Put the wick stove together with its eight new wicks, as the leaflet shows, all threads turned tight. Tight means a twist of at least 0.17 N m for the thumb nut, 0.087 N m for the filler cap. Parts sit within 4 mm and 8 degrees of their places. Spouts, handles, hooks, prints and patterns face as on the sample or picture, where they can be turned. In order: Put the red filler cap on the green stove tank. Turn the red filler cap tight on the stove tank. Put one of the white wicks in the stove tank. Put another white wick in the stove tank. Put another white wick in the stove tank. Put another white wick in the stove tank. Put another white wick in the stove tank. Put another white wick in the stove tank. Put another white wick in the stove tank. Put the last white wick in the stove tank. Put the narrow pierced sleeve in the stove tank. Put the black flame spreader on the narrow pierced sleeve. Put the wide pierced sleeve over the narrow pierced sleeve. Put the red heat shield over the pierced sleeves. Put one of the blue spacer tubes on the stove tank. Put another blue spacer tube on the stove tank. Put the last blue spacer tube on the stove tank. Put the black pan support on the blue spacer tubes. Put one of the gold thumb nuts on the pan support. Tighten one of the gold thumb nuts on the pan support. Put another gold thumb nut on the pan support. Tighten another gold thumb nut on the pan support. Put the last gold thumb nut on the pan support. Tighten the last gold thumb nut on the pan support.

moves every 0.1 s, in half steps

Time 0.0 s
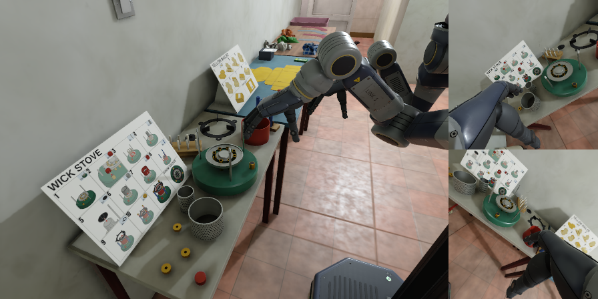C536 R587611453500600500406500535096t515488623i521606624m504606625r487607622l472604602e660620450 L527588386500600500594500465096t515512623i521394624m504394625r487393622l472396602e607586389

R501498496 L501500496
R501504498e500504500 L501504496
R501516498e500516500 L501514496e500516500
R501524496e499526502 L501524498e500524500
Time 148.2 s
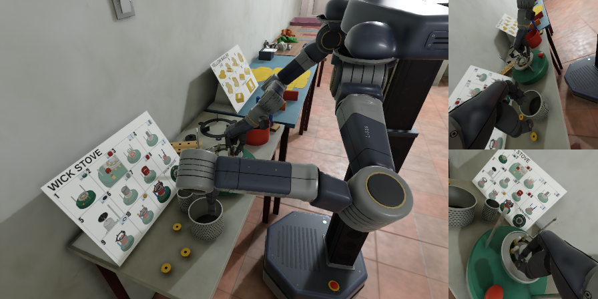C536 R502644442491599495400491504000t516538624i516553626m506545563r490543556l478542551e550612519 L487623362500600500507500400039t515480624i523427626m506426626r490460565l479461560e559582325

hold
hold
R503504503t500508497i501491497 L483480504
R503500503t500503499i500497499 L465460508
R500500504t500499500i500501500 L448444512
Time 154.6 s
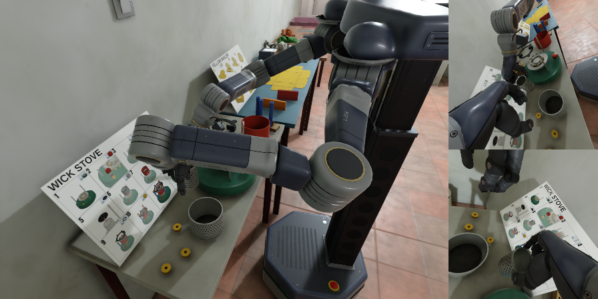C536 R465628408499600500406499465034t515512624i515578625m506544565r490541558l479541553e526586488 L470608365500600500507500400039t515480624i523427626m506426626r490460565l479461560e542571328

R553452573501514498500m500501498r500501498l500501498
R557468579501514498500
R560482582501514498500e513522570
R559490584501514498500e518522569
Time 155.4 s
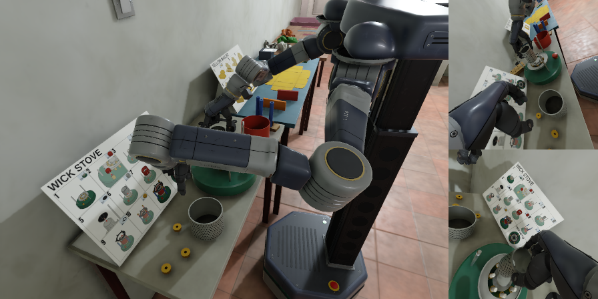C536 R489619442499600499401499486035t515512624i514578626m506545563r490542556l478542551e535596518 L470608365500600500507500400039t515480624i523427626m506426626r490460565l479461560e542572328

R525506534503502499500
R512502513
L502500501
hold
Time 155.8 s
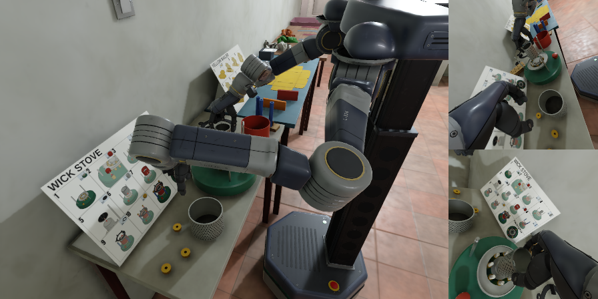C536 R493620446500600500401500487035t515512624i514578626m506545563r490542556l478542551e537598521 L470608365500600500507500400039t515480624i523427626m506426626r490460565l479461560e542572328

hold
hold
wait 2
R501500503
hold
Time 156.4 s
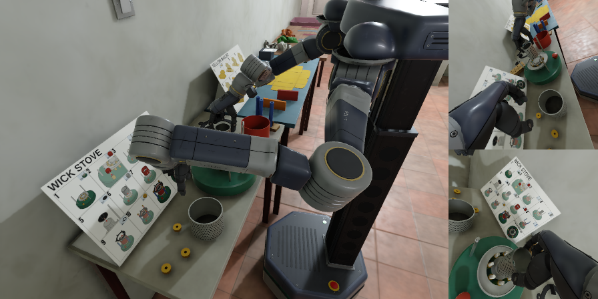C536 R493620446500600500401500486035t515512624i514578626m506545563r490542556l478542551e537598521 L470608365500600500507500400039t515480624i523427626m506426626r490460565l479461560e542572328

hold
hold
R502522501497500501500
R500544500
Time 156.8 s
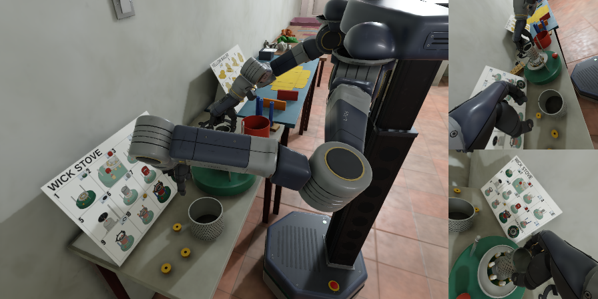C536 R492624446500600499401500486035t515512624i514578626m506545563r490542556l478542551e538599521 L470609365500600500507500400039t515480624i523427626m506426626r490460565l479461560e542572328

R501542503
R501532503
R502524501
R502518501
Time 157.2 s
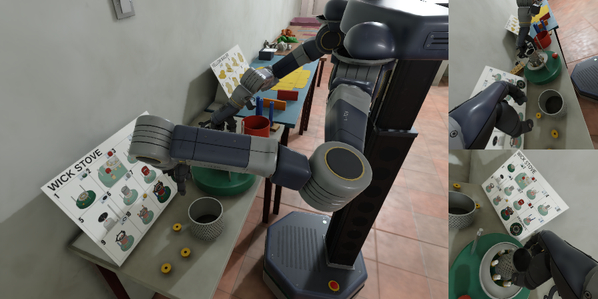C536 R492631446499600499401499486035t515512624i514578626m506545563r490542556l478542551e542603522 L470608365500600500507500400039t515480624i523427626m506426626r490460565l479461560e542572328

hold
R504502501
hold
hold
Rt500511499i502488498r500501500
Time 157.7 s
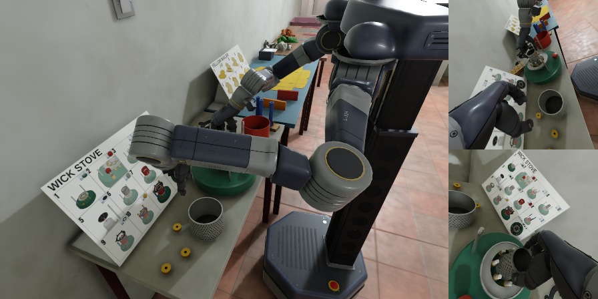C536 R492631446499600499401499486035t515512624i514578625m506545563r490542556l478542551e542604522 L470608365500600500507500400039t515480624i523427626m506426626r490460565l479461560e542572328

R501500503t500504500i501496500
Rt500499500i500501500r500499500
Rt500498500i499502500r500499500
Rt500497500i499503500
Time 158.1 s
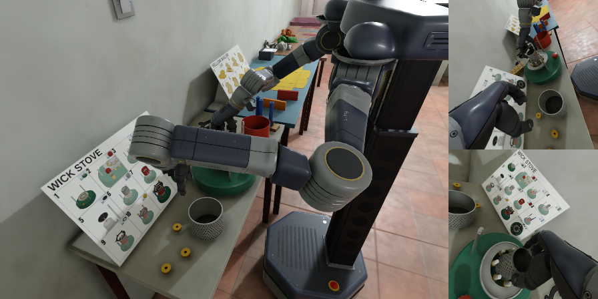C536 R492631446499600499401499486038t515509624i514580625m506545563r490542556l478542551e542604522 L470609365500600500507500400039t515480624i523427626m506426626r490460565l479461560e542572328

Rt500496500i500504500
Rt500495500i500508500m500499505r500500503l500499503
Rt500497500m500500506r500499503
Rt500499500m500500506r500499507l501498506
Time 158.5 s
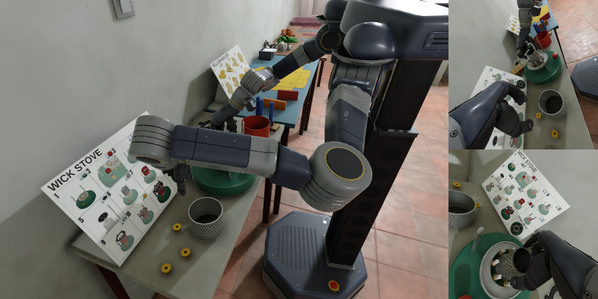C536 R492632446499600499401499486046t515505624i514587626m506544567r491541558l478541553e542604522 L470608365500600500507500400039t515480624i523427626m506426626r490460565l479461560e542572328

Ri501501500m500500506l500499503
Rm500499505
Rr500500502l500500502
R502494501r500500502
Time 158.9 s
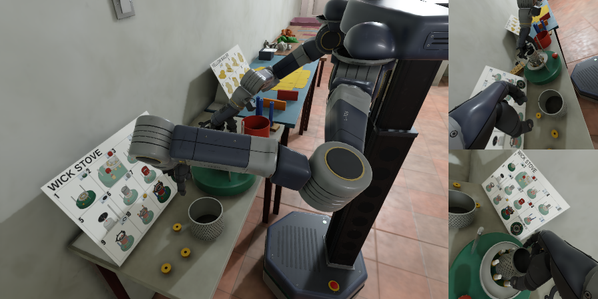C536 R492631446499600499401499486046t515505624i515588626m506543574r491540564l478539557e542604522 L470608365500600500507500400039t515480624i523427626m506426626r490460565l479461560e542572328

R502478501e488486502
R504464501l500500502e483480500
R504460501e483480495
R502462501501500498500l501500501e481480493
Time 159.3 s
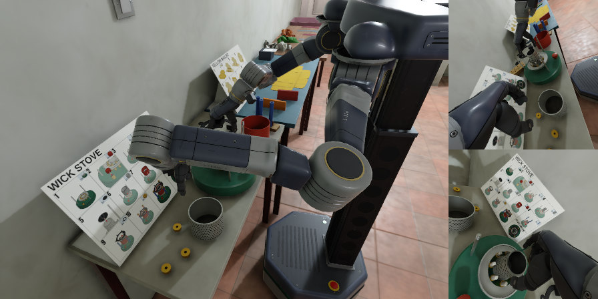C536 R492624446500600499401499487046t515505624i515588626m506543574r491540565l478539559e539601522 L470608365500600500507500400039t515480624i523427626m506426626r490460565l479461560e542572328

R502476501
hold
hold
R489500522t500504500i500497500
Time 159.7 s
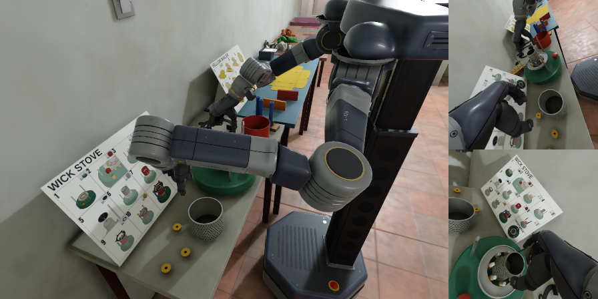C536 R492622446500600500401500486046t515505624i515588626m506543574r491541565l479539559e538599521 L470609365500600500507500400039t515480624i523427626m506426626r490460565l479461560e542572328

R476500544t500512500i500489500
R462500564t500512500i500489500
R453500576t500511500i500489500
R450500583t500509500i500488500e523492546
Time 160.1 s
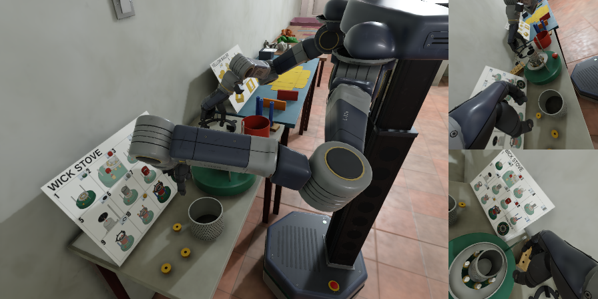C536 R482623461501600499401500487025t515519624i515575626m506543574r491541565l479539559e542600529 L470608365500600500507500400039t515480624i523427626m506426626r490460565l479461560e542572328

R449500585t500508500i500494500e521490545
R450500583t501502500i500494500e519492538
R450502583t501503500e518492531
R448504583i500495499e516490526
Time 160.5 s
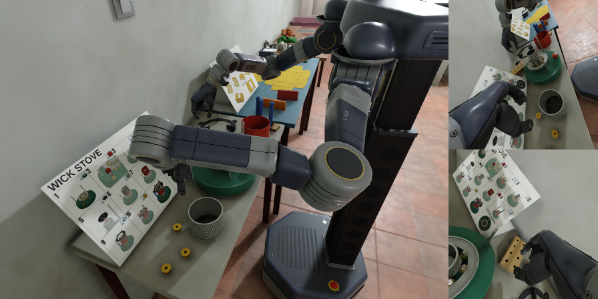C536 R470623480501600499401501487016t515524624i515567626m506543574r491541565l479539559e547597538 L470608365500600500507500400039t515480624i523427626m506426626r490460565l479461560e542572328

R448508583t500511498i501488497m500500498r499500499l500500498e513492522
R451518582t500502500i500501500m500500501r500500501l500499500e510494517
R453530580r500500501l500500501
R455542575i499506501l500500501
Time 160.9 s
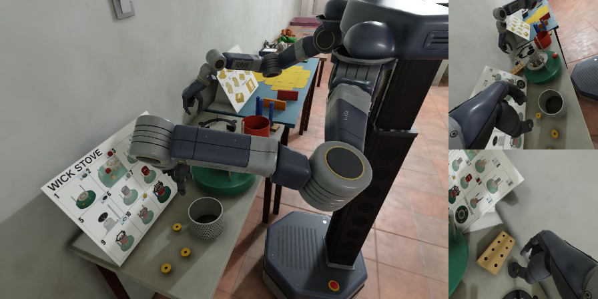C536 R459629498501600499401501486012t515528624i516566625m506543574r490540566l479539560e550596542 L470608365500600500507500400039t515480624i523427626m506426626r490460565l479461560e542571328

R461556566
R468570554
R475580542
R484588530501500503500e503518486
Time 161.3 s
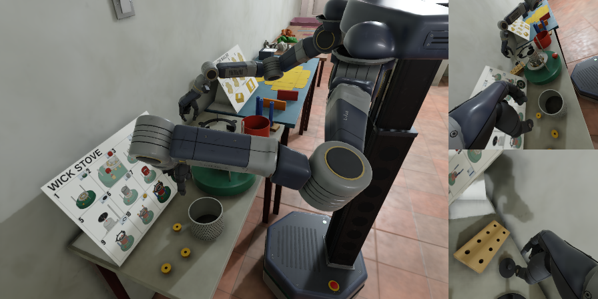C536 R452645509501600499401501487013t515527624i515567625m506543575r490540566l479539560e551599540 L470608365500600500507500400039t515480624i523427626m506426626r490460565l479461560e542572328

R490588520e502518484
R496572509e500516483
R501550503
R502524501
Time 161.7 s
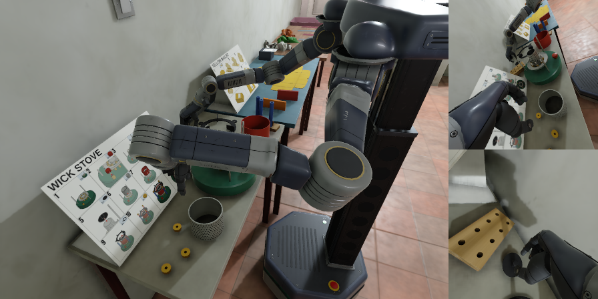C536 R451660511500600500401500486013t515527624i515567625m506543575r490540566l479539560e552603537 L470608365500600500507500400039t515480624i523427626m506426626r490460565l479461560e542571328

R502506501
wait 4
R503498499
hold
hold
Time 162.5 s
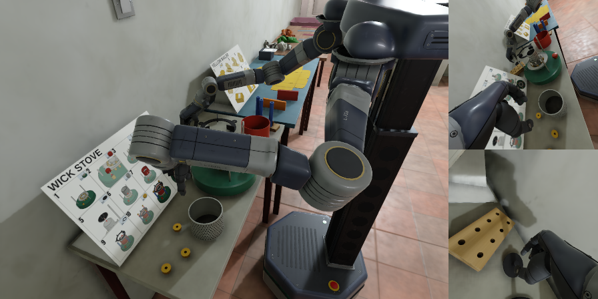C536 R450660511500600500401500487013t515527624i515567625m506543575r490540566l479539560e552603537 L470608365500600500507500400039t515480624i523427626m506426626r490460565l479461560e542572328

hold
R502514505
R501530509
R502534505
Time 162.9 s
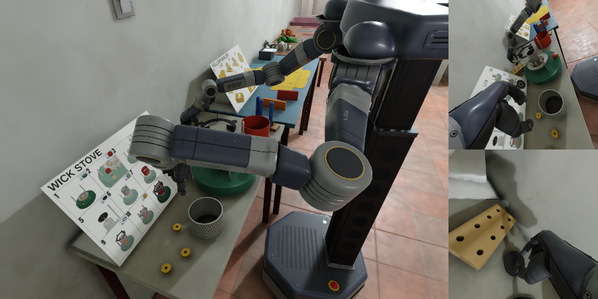C536 R450663511500600500401500487013t515527624i515567625m506543575r490540566l479539560e552604536 L470608365500600500507500400039t515480624i523427626m506426626r490460565l479461560e542572328

R501530503
R501518503
hold
hold
hold
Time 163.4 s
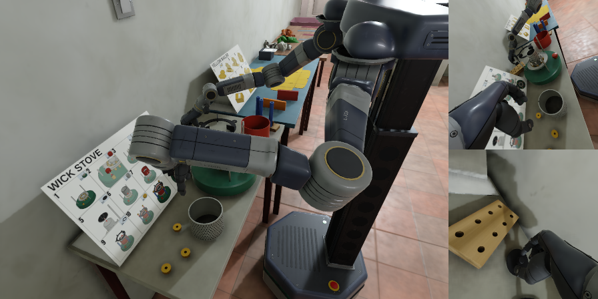C536 R450668512500600500401500487013t515527624i515567625m506543575r490540566l479539560e551605535 L470608365500600500507500400039t515480624i523427626m506426626r490460565l479461560e542571328

Rt500505500i500496500
hold
Rt499505500i500496500
Rt500504500i501495500
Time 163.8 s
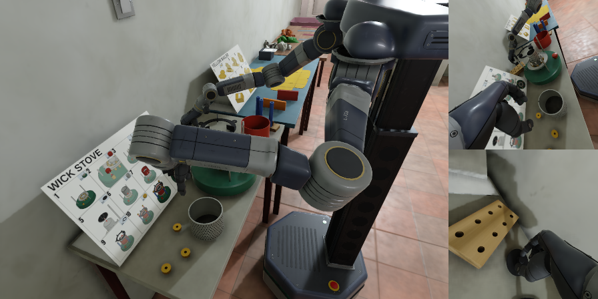C536 R450668512500600500401500487006t515532624i515563625m506543575r490540566l479539560e551605535 L470608365500600500507500400039t515480624i523427626m506426626r490460565l479461560e542572328

Rt500504500
Rt500505500i500495500
Rt500503499i500497499
Rt501508497i501492497m500500498r500500498l500500498
Rt501513495i502487495m500500497r500500497
Rt501514495i502487495m500500497l501500497
R504486501i502487496m500500497r500500497
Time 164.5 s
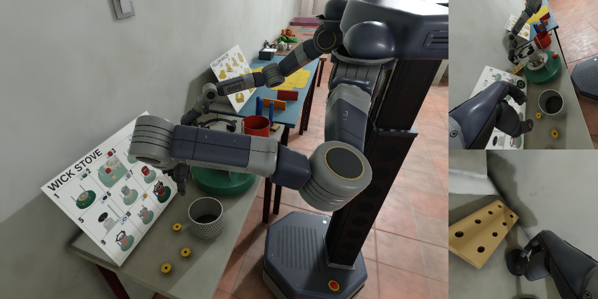C536 R450668512500600500401500487002t515534624i516559625m507543572r490540564l479539558e551605535 L470609365500600500507500400039t515480624i523427626m506426626r490460565l479461560e542572328

R504462501m500500497r500500497l501501497
R502434501m500500497r500500497
R503410499m500500497r500500497l500500498e493474523
R507400492m500500497r500500497l500500498e490468526
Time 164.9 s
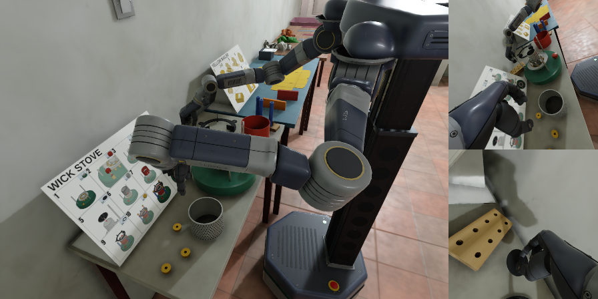C536 R450658512500600500401500487002t515535624i516560625m507544569r491540560l479540555e552602538 L470609365500600500507500400039t515480624i523427626m506426626r490460565l479461560e542572328

R512398485
R518402475m500500497r499501498l500501498
R526408467
R534418453
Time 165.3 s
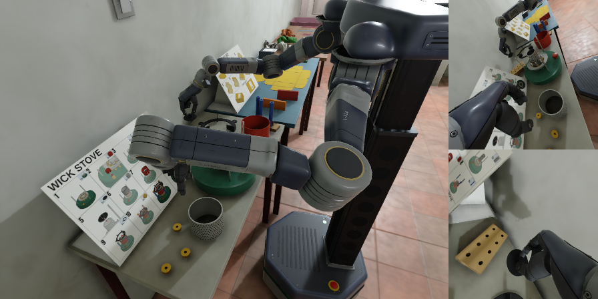C536 R454634506499600500401499487002t515535624i516560625m507544565r490541557l479541552e551597542 L470608365500600500507500400039t515480624i523427626m506426626r490460565l479461560e542572328

R540430443m500501498r500501499l500501499e486480503
R546444432e486484499
R551456426e484492492
R555470421t502513496r500501499e482498484
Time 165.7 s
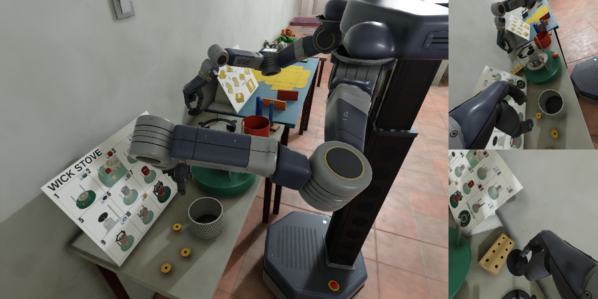C536 R463621491499600500401499487002t515535624i516560625m507545563r490542557l478542551e548594542 L470609365500600500507500400039t515480624i523427626m506426626r490460565l479461560e542572328

R555482421e483502478
R556488419e481504473
R557494417e478504468
R557496417e475504464
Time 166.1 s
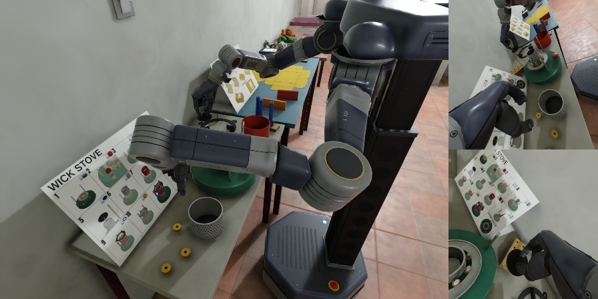C536 R475619472500600500401500487003t515535624i516560625m507545563r490542556l478542551e544595537 L470608365500600500507500400039t515480624i523427626m506426626r490460565l479461560e542572328

R556496419e473504459
R558498420e473502455
R558498420e472500450
R549502431e476500452
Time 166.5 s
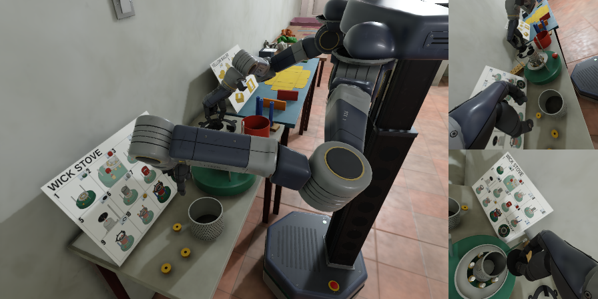C536 R487618454499600500401499487002t515535624i516560625m507545563r490542556l478542551e538596527 L470608365500600500507500400039t515480624i523427626m506426626r490460565l479461560e542572328

R538506448
R523504470
R511500489
hold
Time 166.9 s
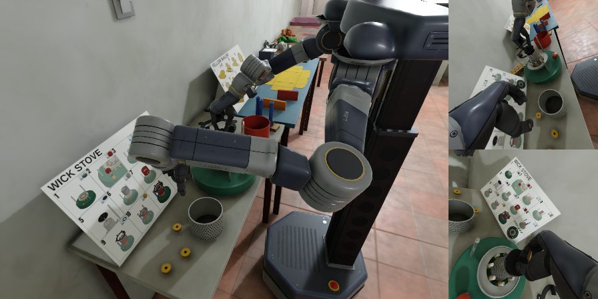C536 R492620446500600500401500487003t515535624i516560625m507545563r490542556l478542551e536597521 L470609365500600500507500400039t515480624i523427626m506426626r490460565l479461560e542572328

hold
hold
hold
R501508503t501513496i503486495
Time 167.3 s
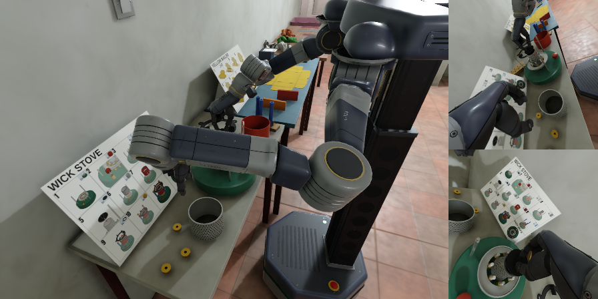C536 R492620446500600500401500487003t515535624i516560625m507545563r490542556l478542551e536597521 L470608365500600500507500400039t515480624i523427626m506426626r490460565l479461560e542572328

R500518504
R501520503
R501516503
R503508503
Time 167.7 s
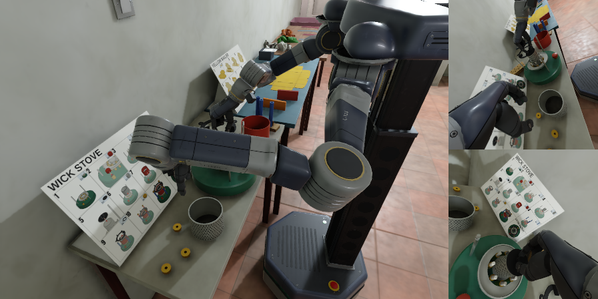C536 R492624446500600500401500487002t515534624i517559625m507545563r490542556l478542551e538599522 L470609365500600500507500400039t515480624i523427626m506426626r490460565l479461560e542572328

R504500501
hold
hold
R502500501t502510497i501490496
R502498501t501503499i500497499
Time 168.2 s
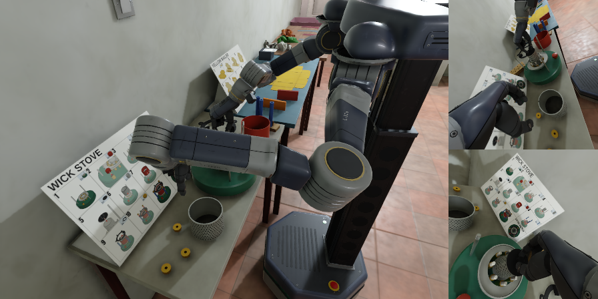C536 R492625446500600500401500487003t515534624i517559625m507545563r490542556l478542551e538599522 L470608365500600500507500400039t515480624i523427626m506426626r490460565l479461560e542572328

Rt500499500i500501500
R503494503t500498500i500502500
R503482503t500497500i500503500
R501470503t500496500i500504500
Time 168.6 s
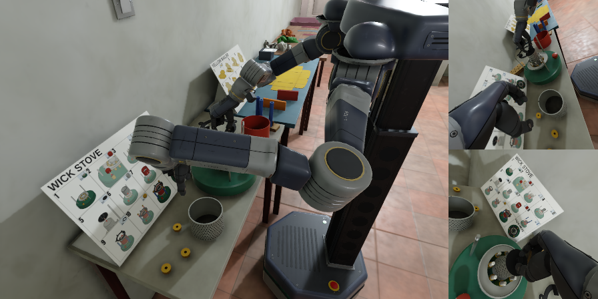C536 R492623446500600500401500487006t514532624i517562625m507545563r490542556l478542551e538599522 L470609365500600500507500400039t515480624i523427626m506426626r490460565l479461560e542572328

R502466501t500495500i499505500m500499505r500500503l500498504
R504470501m500498507r500499504l500499503e486480497
R504482501i499502500m500499507r500498507l501498506
Rt501499500i499501500m499500506r500500504
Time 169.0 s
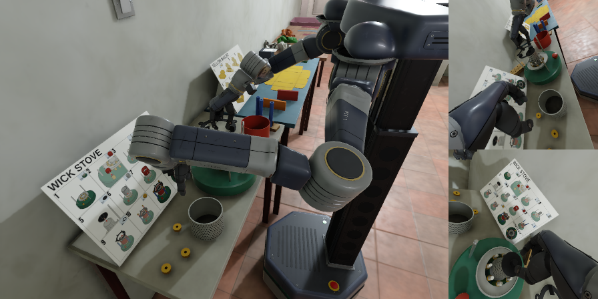C536 R492617446500600500401500487012t514527624i516566625m507543569r490542559l478540554e535595521 L470608365500600500507500400039t515480624i523427626m506426626r490460565l479461560e542571328

Rm499501503r500500503l500500503
Rm500500502r500500502l500500502
Rm500500502l500500502
Rr500500502
Rt500498500i499504500
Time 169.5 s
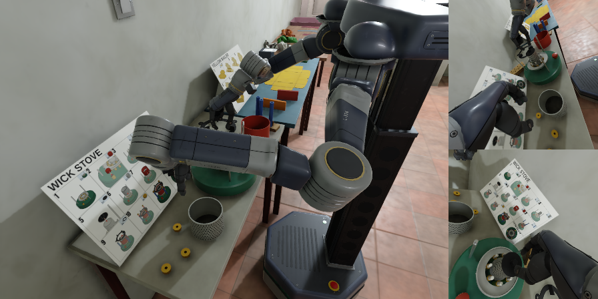C536 R492617446500600500401500487013t515527624i515567625m506543574r490541565l478539559e535595521 L470609365500600500507500400039t515480624i523427626m506426626r490460565l479461560e542572328

Rt499484502i499520500m499504511r500500506l501500501
Rt499463499i501541494m498527535r498506527l501500515
Rt499449489i503549486m498565538r496542547l497520540
Rt499455481i505537484m499578519r497575536l492562538
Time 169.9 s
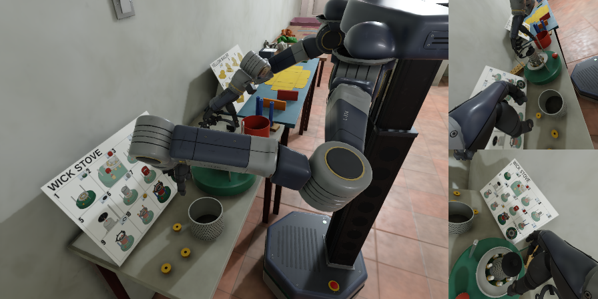C536 R492617446500600500401500487096t514482620i517615617m504588616r490564608l477547592e535595521 L470608365500600500507500400039t515480624i523427626m506426626r490460565l479461560e542572328

Rm500555499r499575511l489582507
Rt501489491i503510493m500524493l493559487
Rm500510496r501517493l499524484
Rt501498497r500510495l501508491
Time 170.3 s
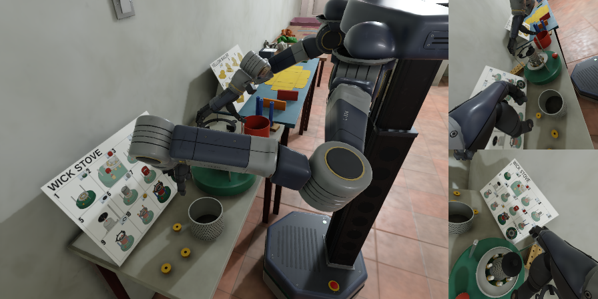C536 R492617446500600500401500487096t515464607i521629607m504629609r488626608l469620589e535595521 L470608365500600500507500400039t515480624i523427626m506426626r490460565l479461560e542572328

R500500489t501507506i501492507m500493507r500495506l503495505 L507498492
R496502466t500512510i500488510m500487510r500490509 L516496476
R491506441500496500500t500511509i500488510m500488509r500489508 L527494455
R486508417500486500500t500508505i500494504m500494504l501496503 L535494434
